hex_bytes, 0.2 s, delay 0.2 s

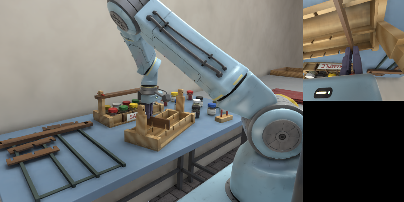R -11 282 828, -1 100 -1, -53 -1 -85, 5. Base. Camera 383, 0 26 97, 100 0 0

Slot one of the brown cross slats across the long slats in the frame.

7FA8018557FF7FF818FFE800800800
